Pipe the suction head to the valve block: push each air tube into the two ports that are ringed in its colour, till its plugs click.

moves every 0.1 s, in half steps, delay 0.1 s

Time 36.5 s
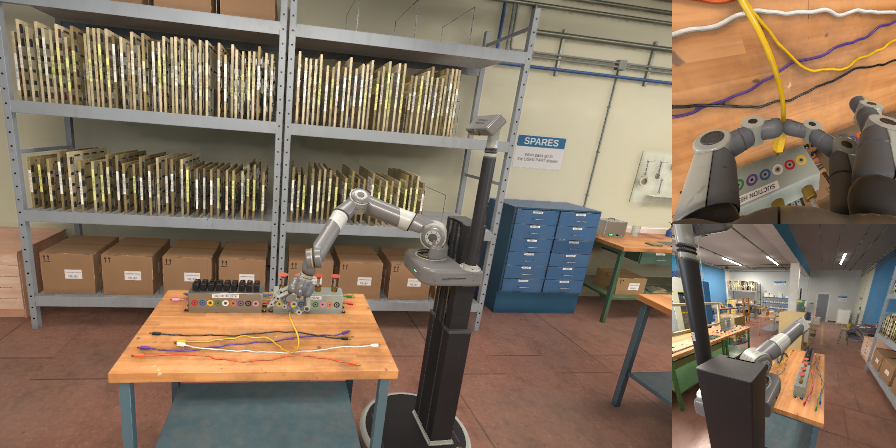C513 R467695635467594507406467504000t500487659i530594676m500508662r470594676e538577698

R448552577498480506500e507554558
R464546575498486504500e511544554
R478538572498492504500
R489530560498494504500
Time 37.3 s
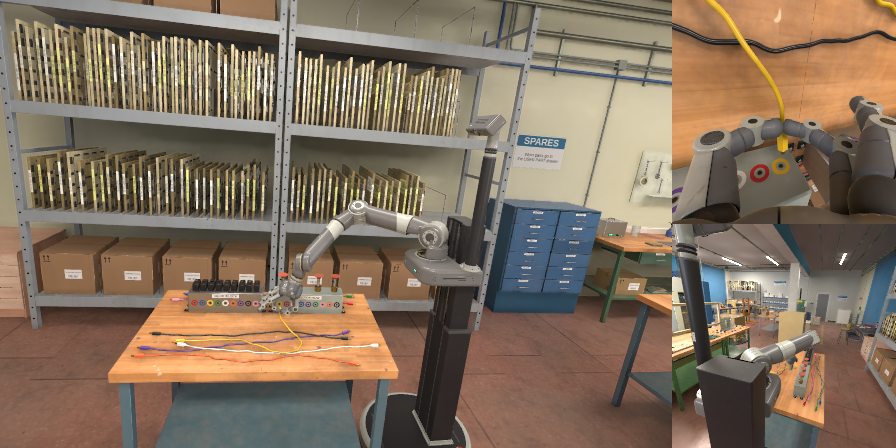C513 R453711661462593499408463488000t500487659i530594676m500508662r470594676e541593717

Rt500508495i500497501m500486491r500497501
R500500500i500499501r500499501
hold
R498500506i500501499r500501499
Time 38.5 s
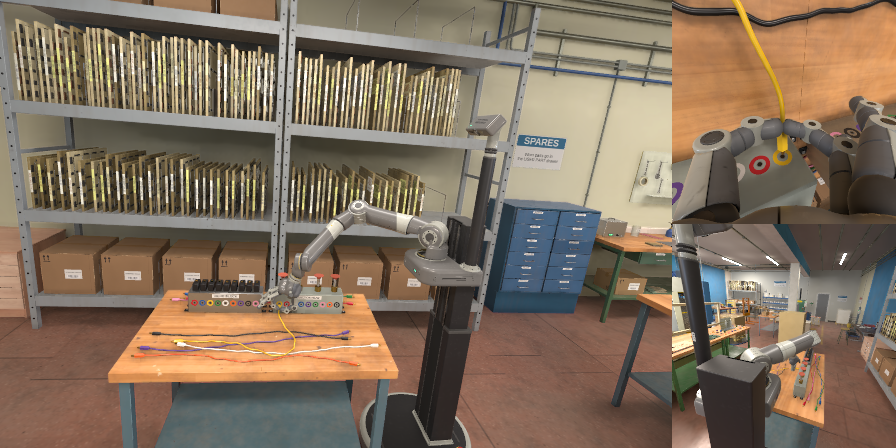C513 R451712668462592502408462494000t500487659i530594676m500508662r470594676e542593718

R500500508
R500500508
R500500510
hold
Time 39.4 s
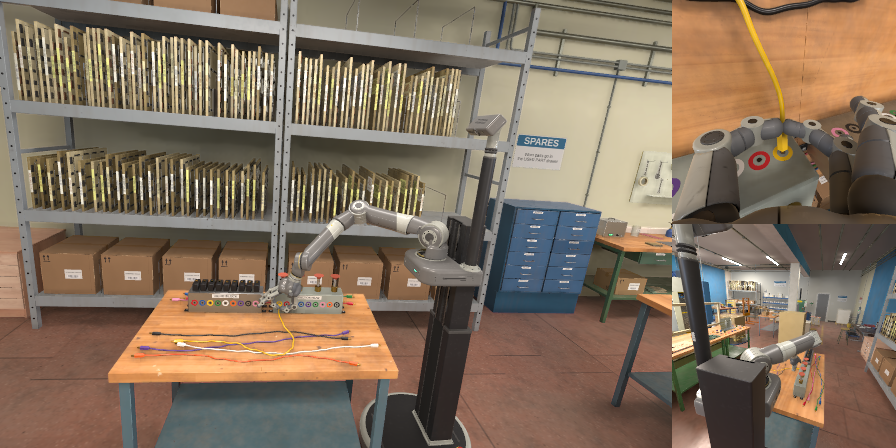C513 R451712670462592503408462494000t500487659i530595676m500508662r470595676e542594720

R496498516502486498500t500516489m500474481
R498498522502488498500
R497498524500494500500
R495500528t500515490m500475482
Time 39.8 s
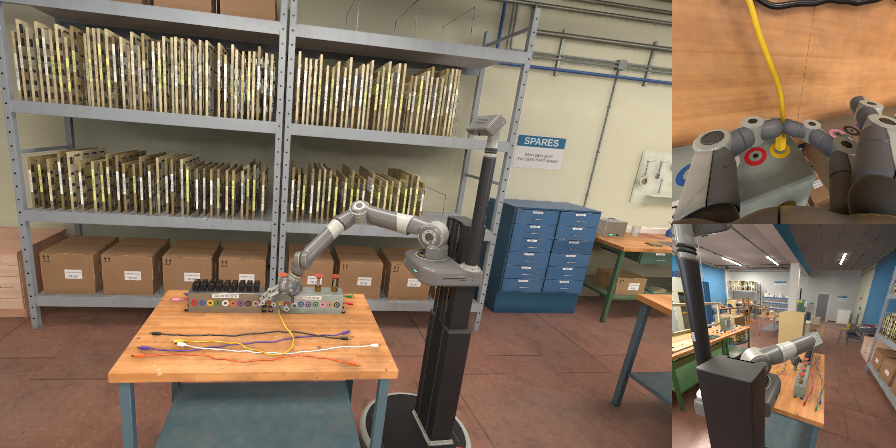C513 R451712672462593500408463487000t500487659i530595676m500507662r470595676e543594722

R495500534t500513492i500501499m500479485r500501499
R495500540t500511493i500504498m500482488r500504498
R495500538t500509495i500507497m500485491r500507497
R493500542t500506496i500509495m500489493r500509495
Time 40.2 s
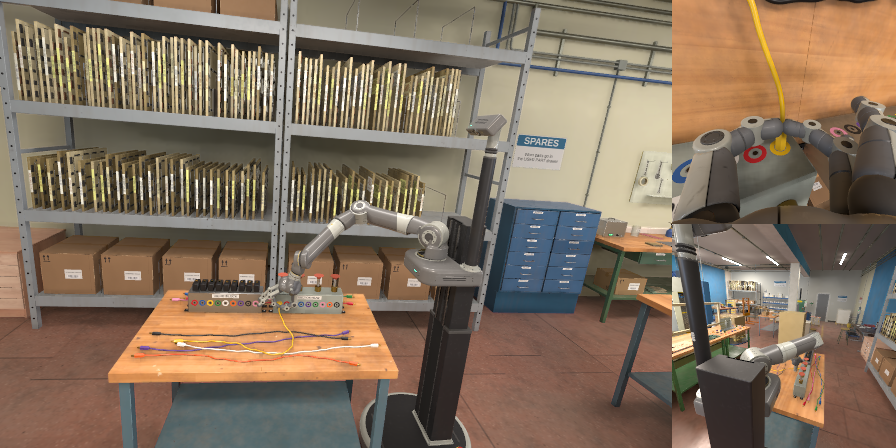C513 R451712673462593499408463487000t500487659i530597675m500507662r470597675e544594723

R493500542t500505497i500511494m500492495r500511494
R495500536i500511493r500511493
R495500522i500509494r500509494
R498500512i500507496r500507496
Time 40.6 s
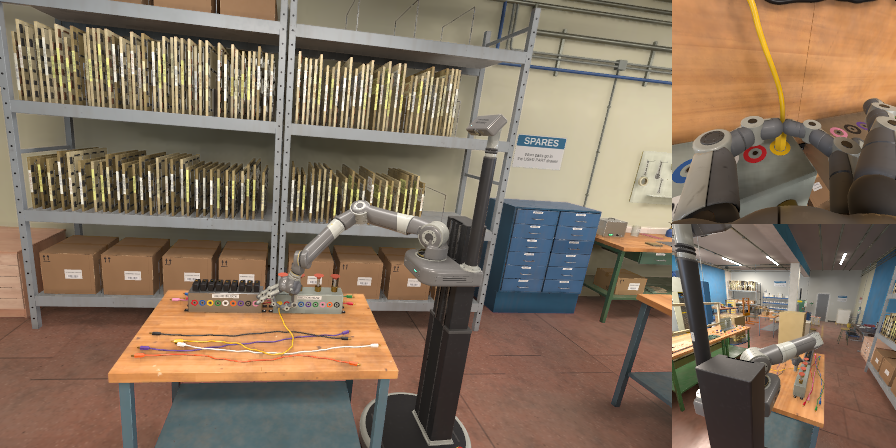C513 R451711673462593499408463487000t500487659i530610668m500508662r470610668e544594724

R500500504i500505497r500505497e496504496
R500500498
R500500498m500491495
R500500496m500490494
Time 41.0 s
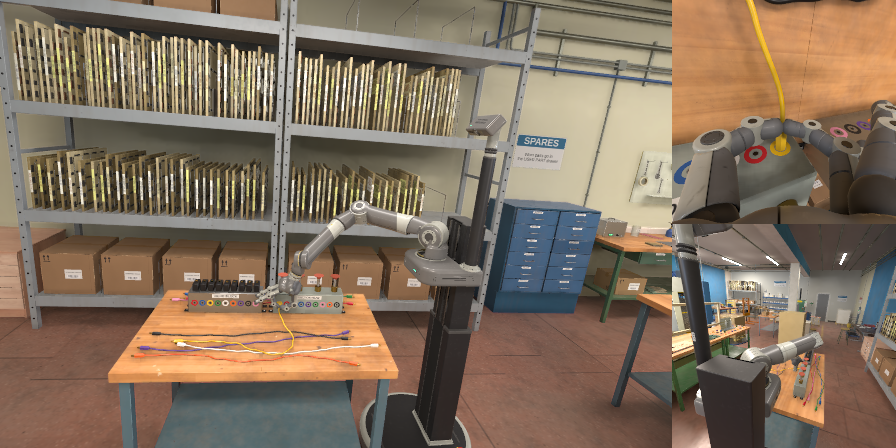C513 R451711673462593500408463487000t500487659i530616664m500508662r470616664e544594723

R500500496t500506497i500499501r500499501
Rt500507496i500497502m500489493r500497502
Ri500496503m500488493r500496503
Ri500495503m500488492r500495503
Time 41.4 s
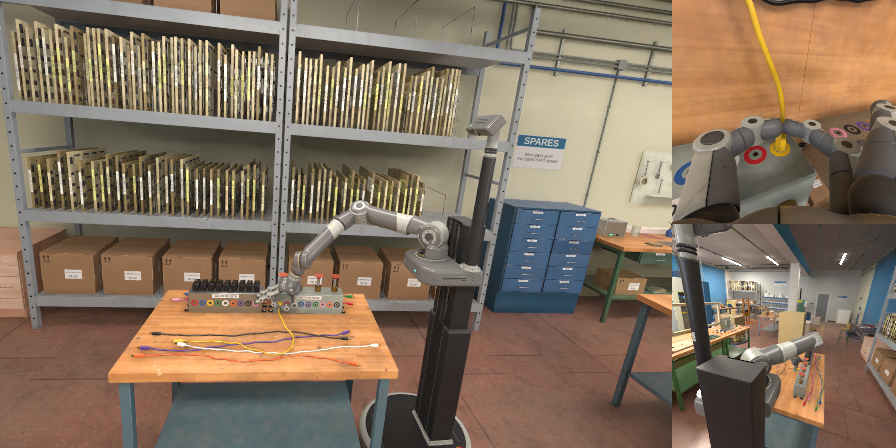C513 R451712673462593500408463487000t500487659i530614666m500508662r470614666e544594722

R500500498t500506496i500498501m500490493r500498501
R500500502t500500498i500506496m500499496r500506496
R500500504t500494499i500513490m500508498r500513490
R500500504t500493499i500512490m500511498r500512490
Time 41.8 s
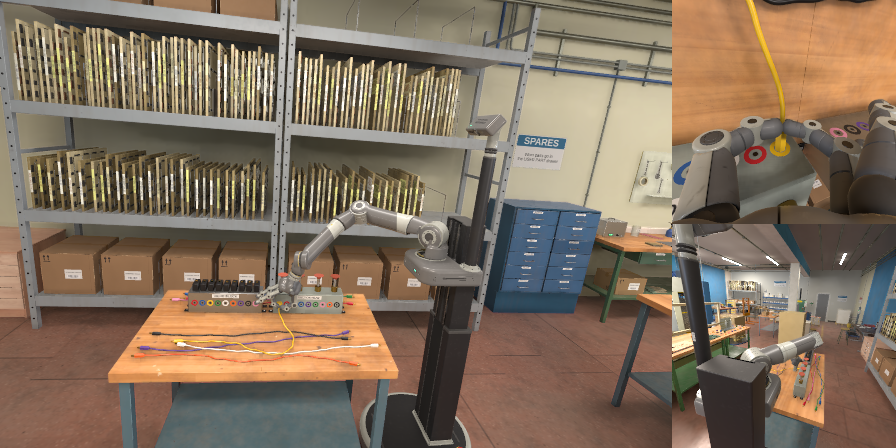C513 R451712673462593500408463487000t500486658i530616665m500508660r470616665e544594722

R504488498t500493500i500506495r500506495
R514470488t500496500
R522456478i500505496r500505496
R527450477500504500500e508458500
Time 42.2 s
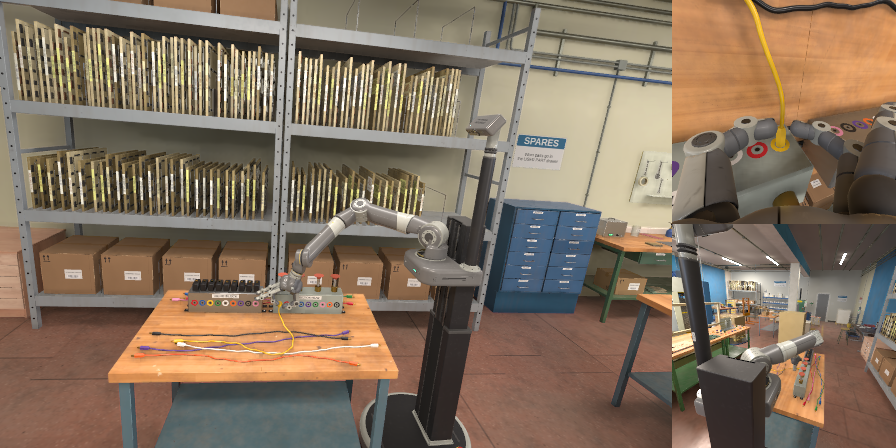C513 R453707671462592500408462487015t500479658i530622659m500518660r470622659e544591723

R534444481500510498500
R542436487500518496500
R550426491500524494500
R558420493500528492500e522420486
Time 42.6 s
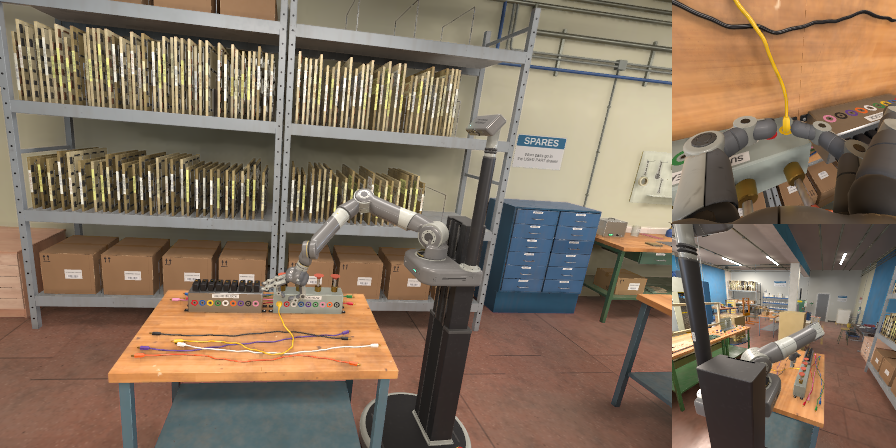C513 R461694668463593504407463496016t500479658i530625657m500519660r470625657e547579722

R562422499500532492500e528420487
R566426505500534492500e532420485
R570436512500536490500
R570448520498536490500
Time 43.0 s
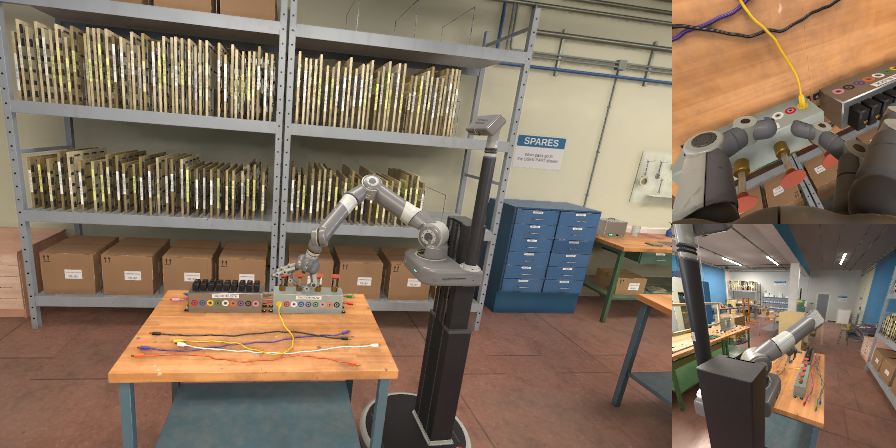C513 R475677668469594511407468519016t500479658i530625657m500519660r470625657e554561720

R569462528498536492500
R571476536498536492500
R573486542496536490500
R571494546496536490500e540468513
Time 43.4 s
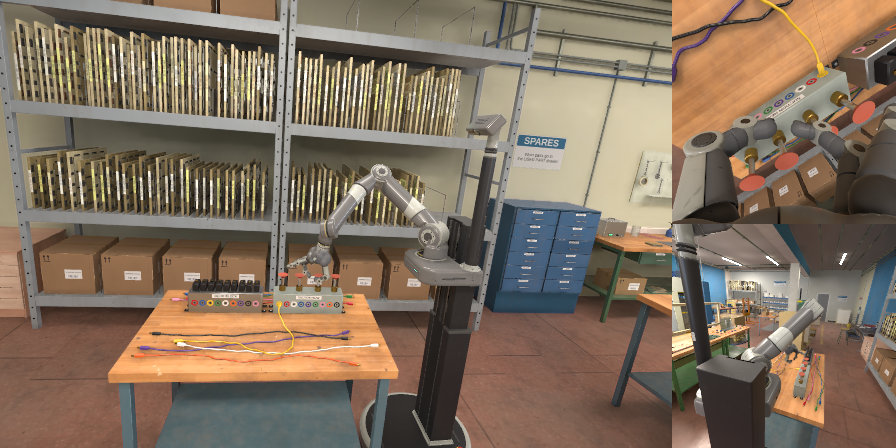C513 R491670675478596517415473544016t500479658i530625657m500519660r470625657e563546718

R571498550496536492500e540472515
R573500550496536494500e542470513
R573500550496536494500
R573500550494536492500
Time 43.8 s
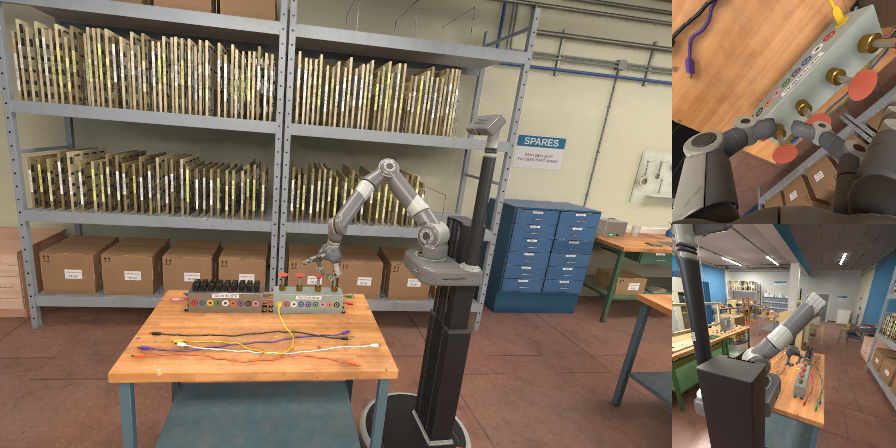C513 R507670685487597518429478567016t500479658i530625657m500519660r470625657e572539721

R571500550494536494500
R571500552494536494500
R571502550494534494500
R569502550494534496500
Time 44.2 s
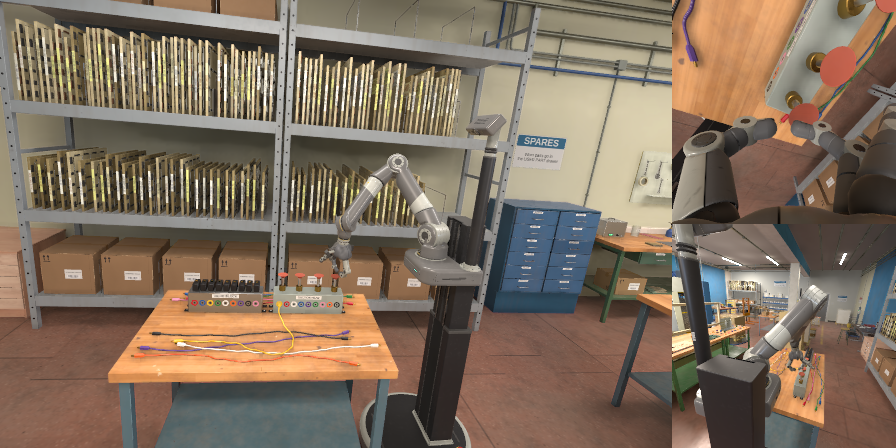C513 R523670696496599516449484585016t500479658i530625657m500519660r470625657e583532723

R567512551494534496500
R563526551494534496500e535500525
R551546553494534498500
R539566555494534498500
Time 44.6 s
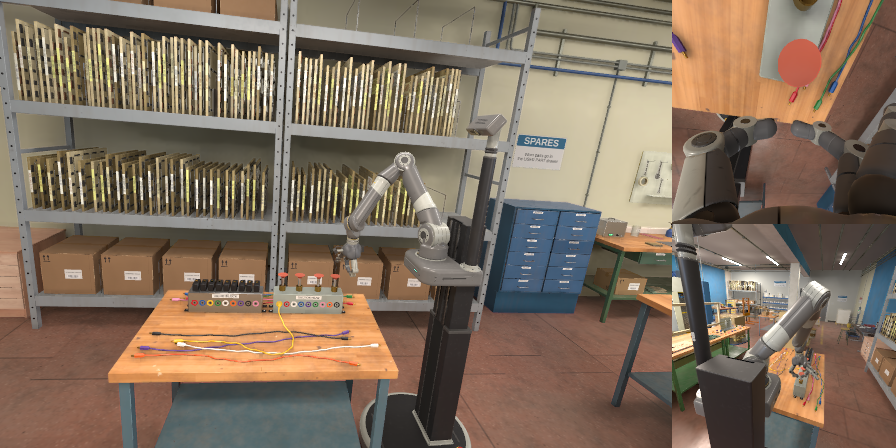C513 R538674708502599511473490596016t500479658i530625657m500519660r470625657e593529726

R525580549494528498500
R511588542496522500500
R501578532498516500500
R498556522500510500500
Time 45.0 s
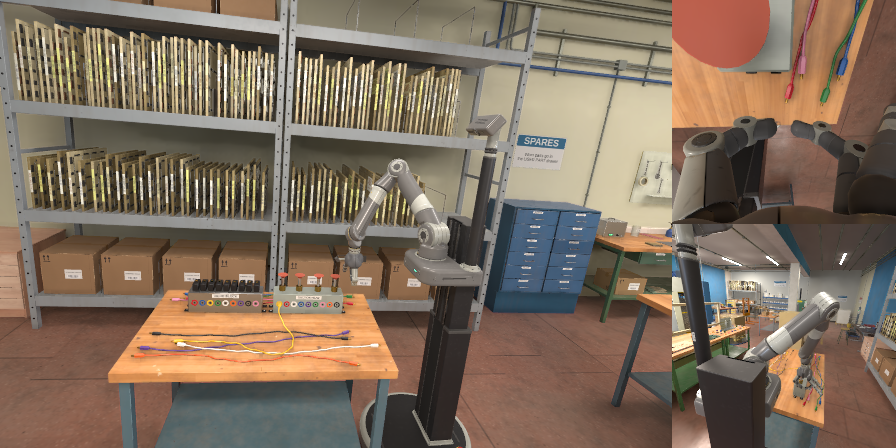C513 R542692718505600506493494600016t500479658i530625657m500519660r470625657e590539736

R498532512
R500512504500502500500
hold
R500498500
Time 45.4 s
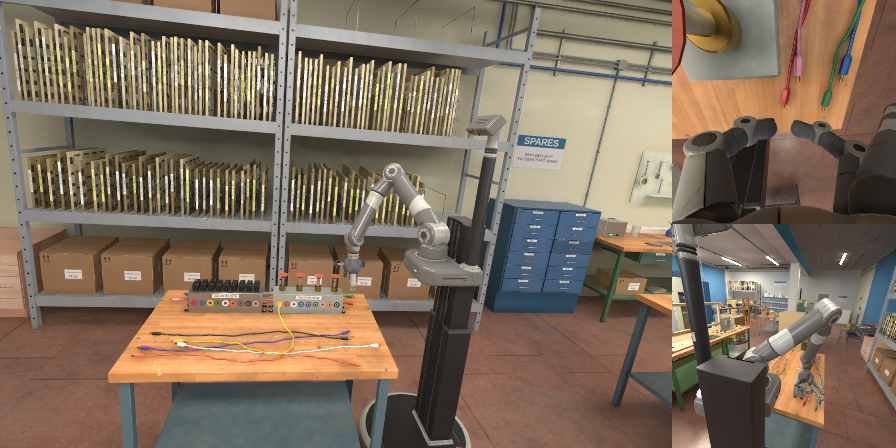C513 R542698720505600505497495600016t500479658i530625657m500519660r470625657e585545740

hold
hold
R504522504502506502500t500497500m500503500
R506548508502512502500e474534511
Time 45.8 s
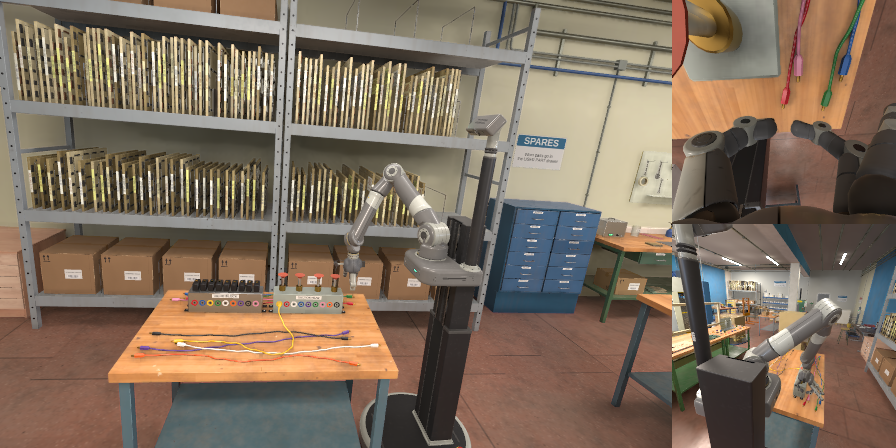C513 R542698720505600506497494600016t500479658i530625657m500519660r470625657e585545739

R508574508502516500500
R508586510502518500500
R506578506502514500500
R504560502e470550511
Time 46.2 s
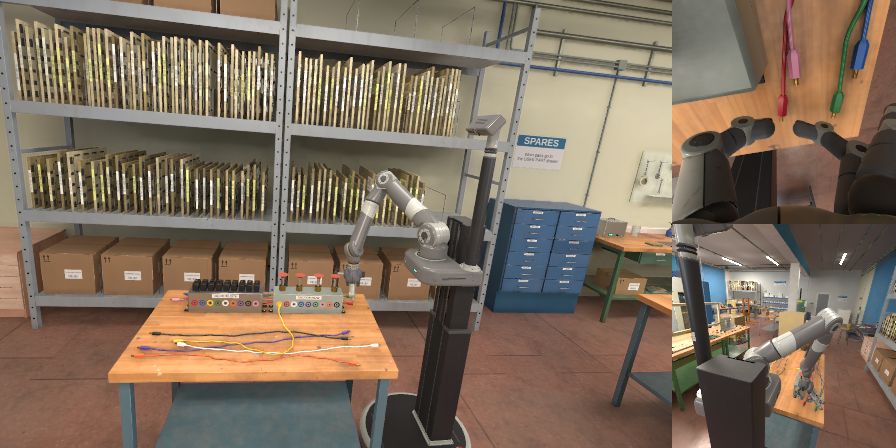C513 R544715722506600506509493599022t500476658i530625657m500521660r470625657e577555742

R502542502
R502530502500500502500
R500516500
hold
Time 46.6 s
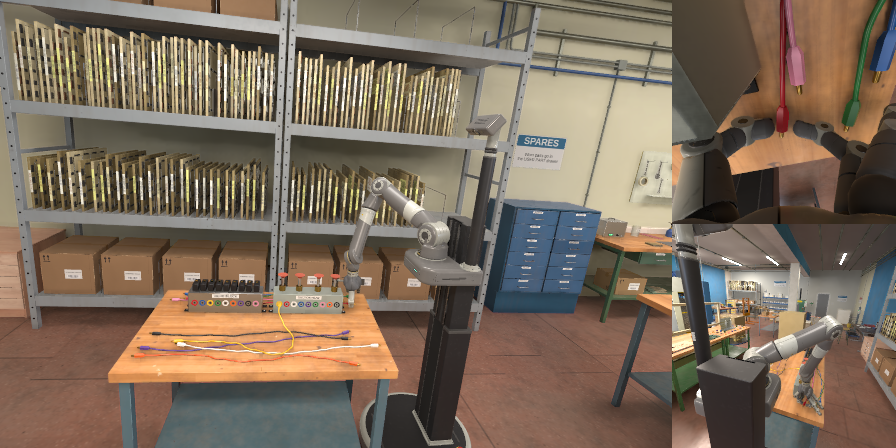C513 R544724723506600506511493599022t500476658i530625657m500522660r470625657e572564744

hold
Rt500505500m500496500
Rt500506500
Rm500496500
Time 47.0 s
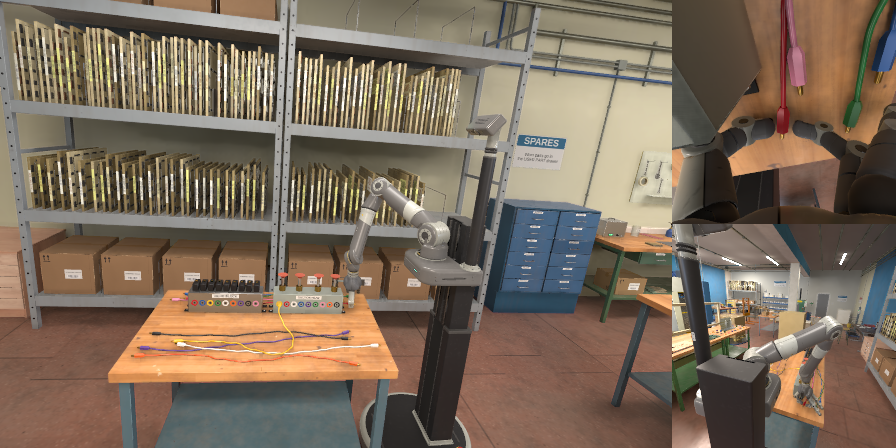C513 R544724722505600506511493599018t500478658i530625657m500520660r470625657e572565744

Rt500504500m500495500
Rt500503500
Rt500498500m500500501
Rt500503498i500497503m500493496r500497503
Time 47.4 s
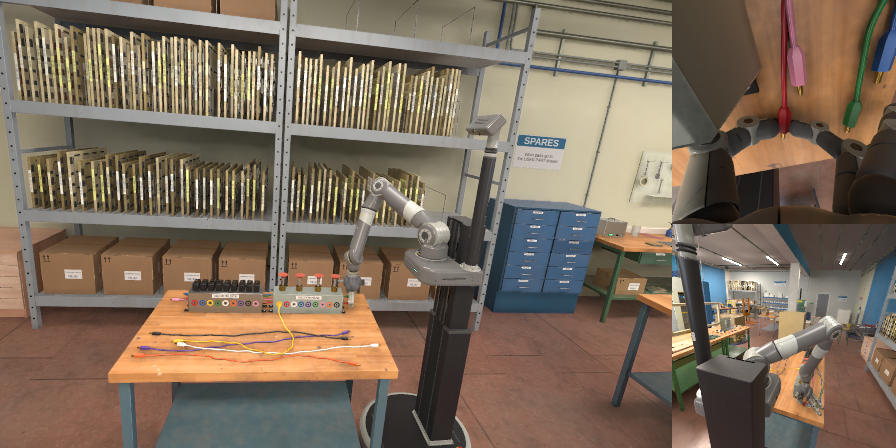C513 R544724723505600506511493599010t500482658i530625657m500516660r470625657e572565744

Rt500508494i500493506m500484490r500493506
Rt500513492i500493506m500479486r500493506
Ri500492506m500482489r500492506
R500502500t500514492i500492506m500481489r500492506
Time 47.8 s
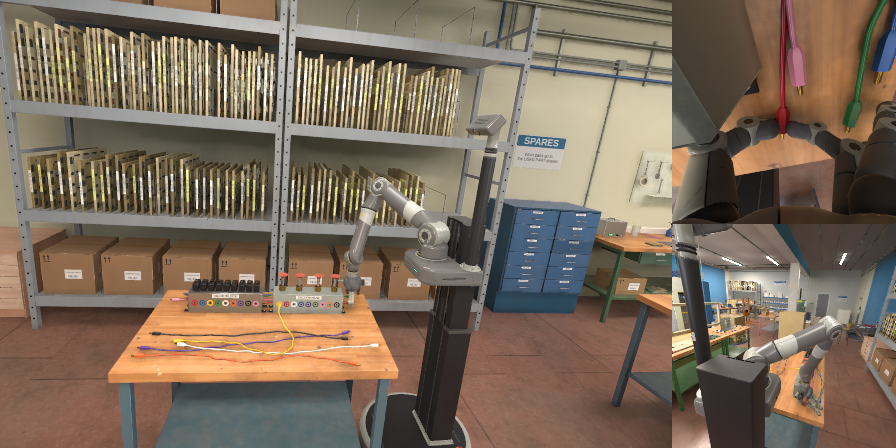C513 R544724722505600506511493599007t500483657i530619662m500513658r470619662e572565744

Ri500492506r500492506
R500500500i500492505r500492505
Ri500492505m500480489r500492505
R502496500i500492505r500492505
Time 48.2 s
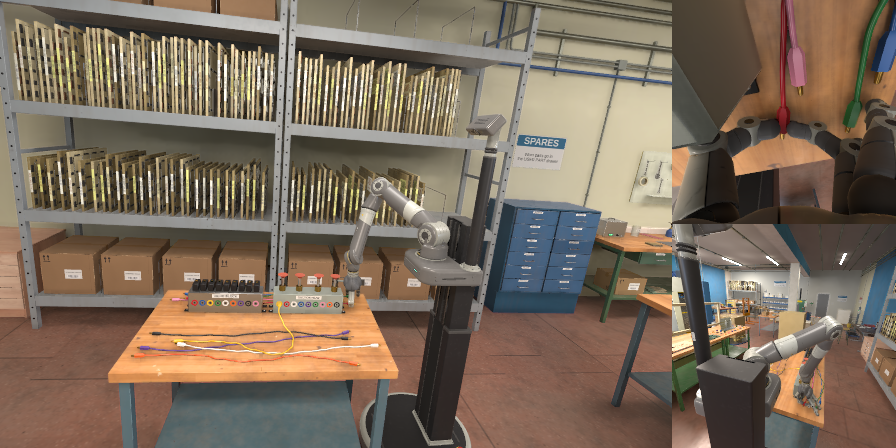C513 R544724722505600506511493599007t500483657i530608669m500513658r470609669e572565744

R510482500i500492505r500492505
R518470502500498500500
R532482505500496500500
R538504505500494500500
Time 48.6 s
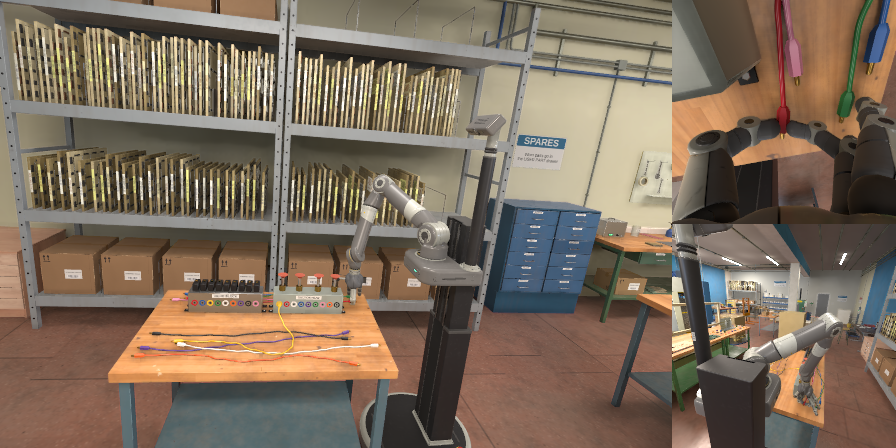C513 R547720723505600507510493599006t500483657i530600674m500513659r470600674e574561744

R526520503
R510524502t500510494m500485492e498524512
R502516500t500504498m500494497
R500506500t500499500m500501500
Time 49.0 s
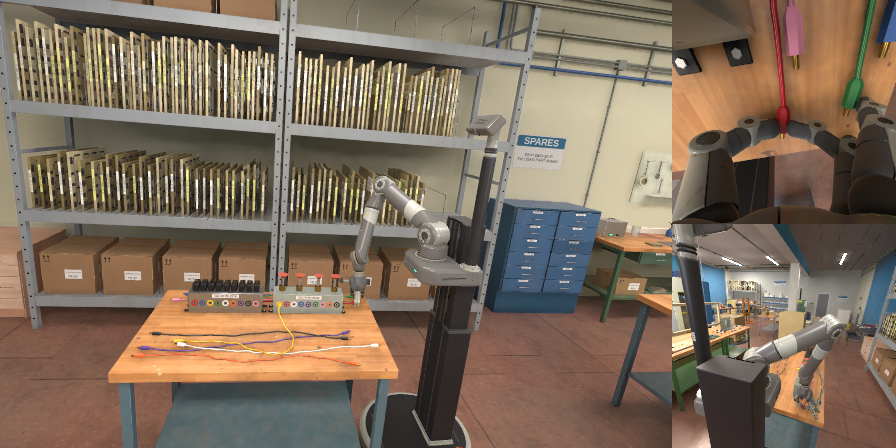C513 R551723723505600507508493599007t500483657i530601674m500513659r470600675e575563745

Rt500498500m500502500
Rt500496500m500503500
Rt500495500m500504500
Rt500494500i500511493m500506500r500512492
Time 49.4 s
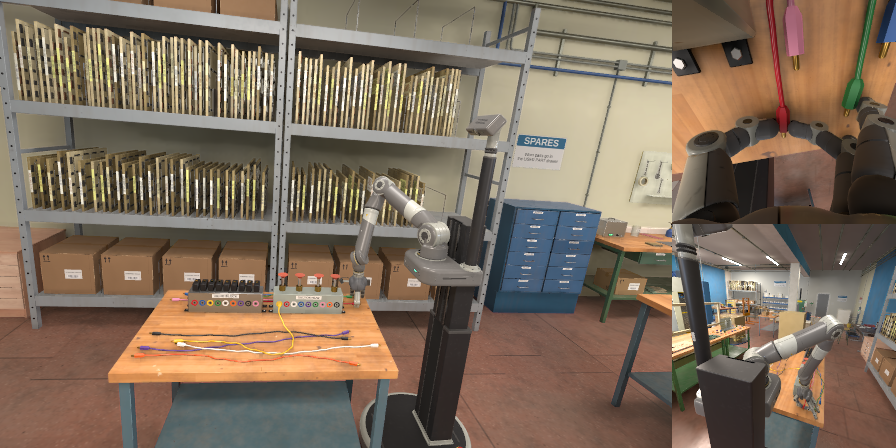C513 R551724723505600508508492599012t500481658i530601674m500516659r470600675e574563745

Ri500512492r500515491
Ri500520485r500515490
Ri500516488m500502501r500513490
Rr500505496
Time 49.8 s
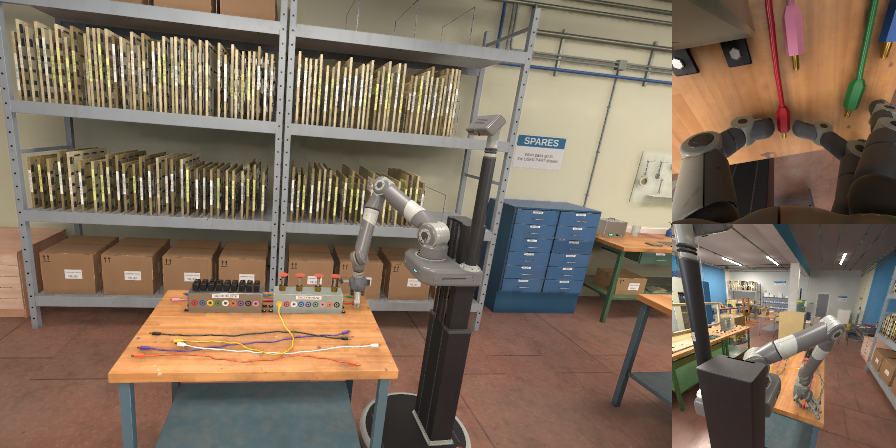C513 R552724724505600507508493599021t500476657i530617663m500521659r470615665e574564746

Rr500506495
R500496500r500505496
R500476500r500505496
R500454500500498500500t500504501m500497500r500506494
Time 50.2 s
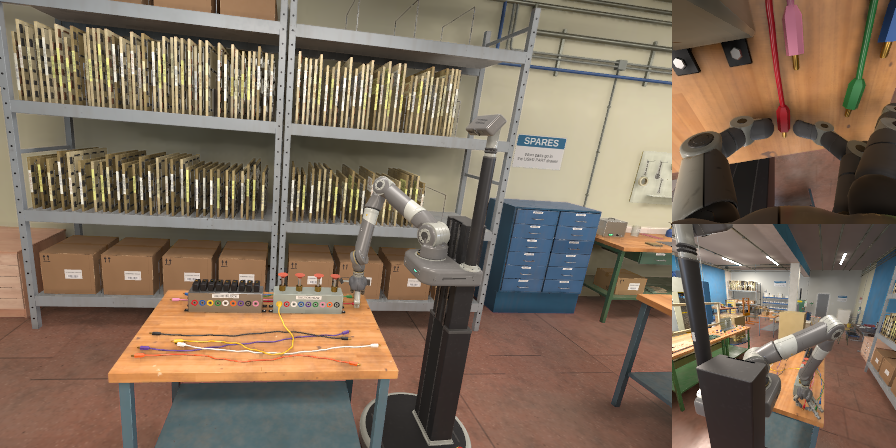C513 R552723724505600507508493599023t500475657i530624657m500522660r470619662e575563746

R494434500500492500500t500503499m500496498r500504497e530440483
R488424500498486500500t500503500m500497500r500504497e542438485
R488434500496486498500t500502499i500499500m500496498r500503497
R492454500498490498500t500505498i500496504m500492497r500497502
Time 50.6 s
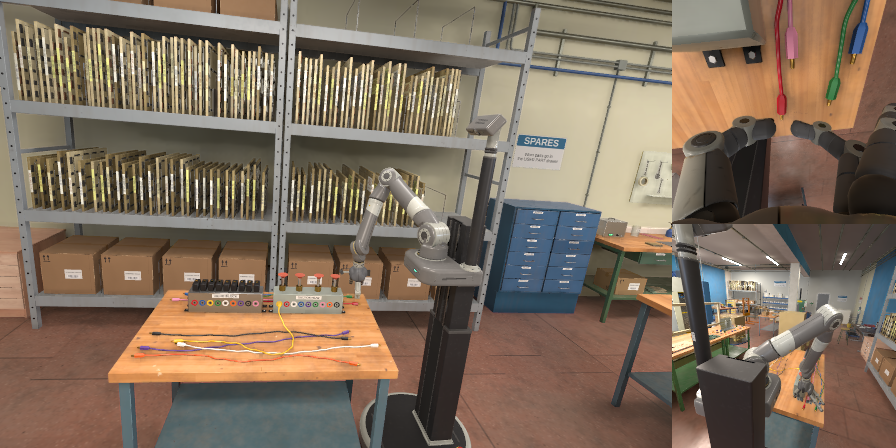C513 R550708724504600507500493600017t500478657i530624657m500518659r470624658e581551742

R494478500498494500500t500500499i500501499m500499500r500501499
Rt500500501m500503502r500503497
Rr500506494
hold
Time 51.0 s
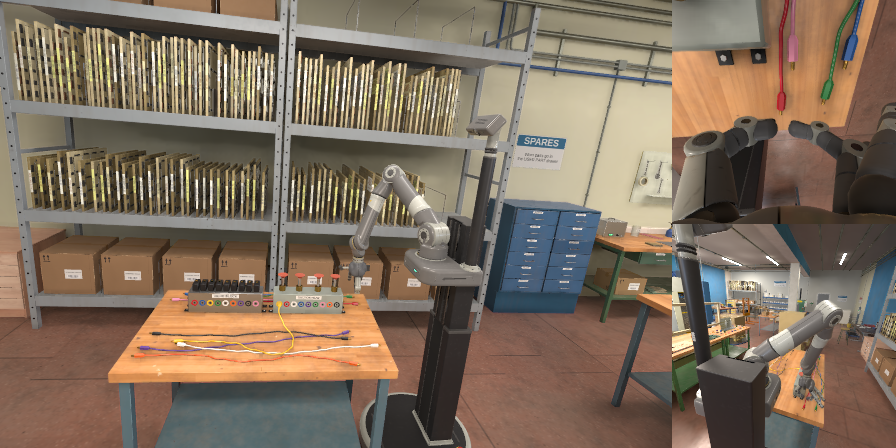C513 R549704724504600506497495600013t500480657i530624658m500517659r470620661e585547741

R498502498r500503497
R490516500500496498500r500503497
R478534500500492498500r500503497
R470554499498490500500r500506495
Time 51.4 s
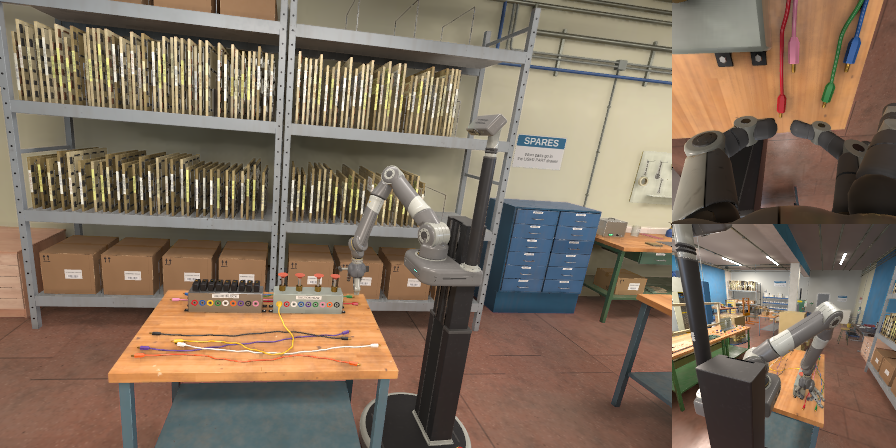C513 R547707724505600506495495600015t500479658i530624657m500518660r470618662e584548741

R468564499498490500500
R480558500500492500500r500505496e468558515
R494546500r500503497
R500534500
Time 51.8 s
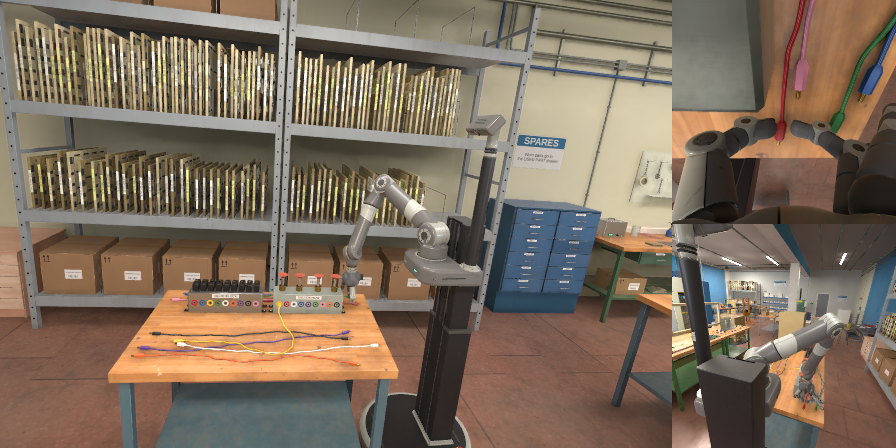C513 R542719723505600505488496599015t500479658i530624657m500518660r470623658e576561745

R502524500
R500514500
hold
hold
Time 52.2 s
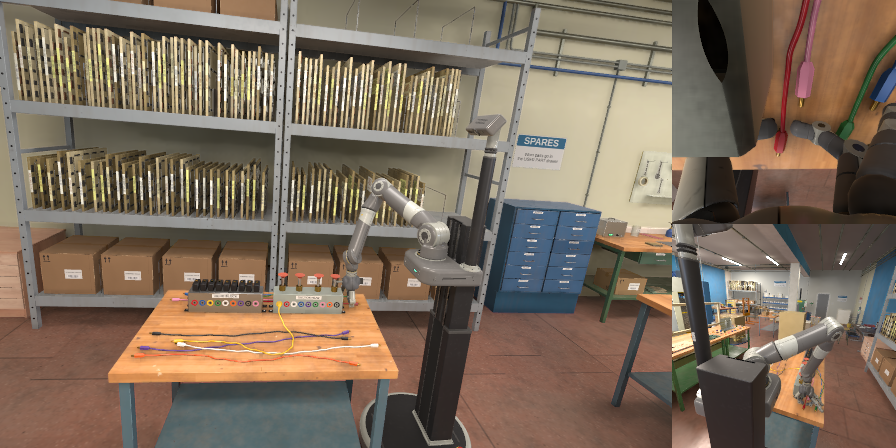C513 R542724724505600505488496599015t500479658i530624657m500518660r470625657e573566746

Rt500504500m500496500
Rt500505500m500495500
Rt500505500m500495500
Rt500504500m500495500
Rt500504500m500495500
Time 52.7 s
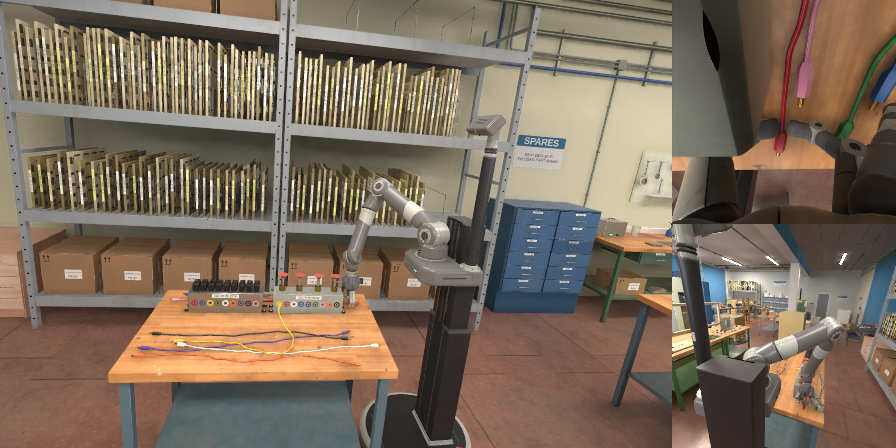C513 R542724724505600505488495599007t500483658i530624657m500514660r470625657e573566745

Rm500495500
Rt500504500m500495500
Rt500504500m500495500
Rt500505499m500494499
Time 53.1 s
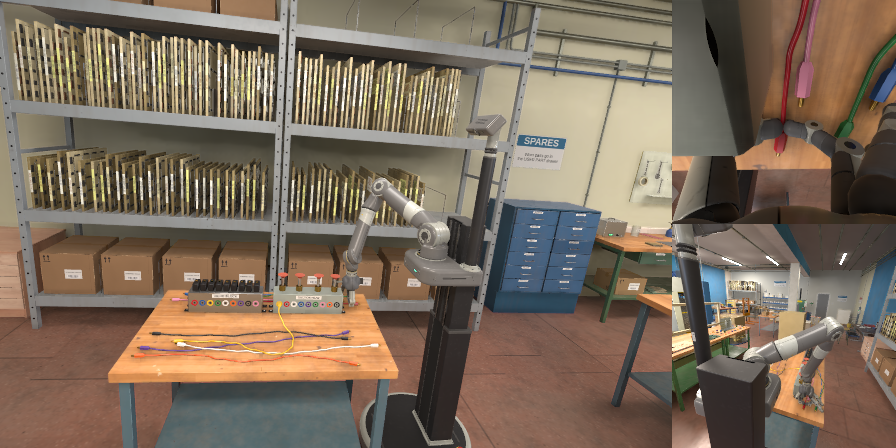C513 R542724724505600505488495599000t500486659i530624657m500509661r470625657e573566745

Rt500503497m500494496r500499501
Rt500509493i500495504m500485490r500494505
Rt500515490i500493506m500477484r500493506
Rt500516489i500493506m500475482r500492506
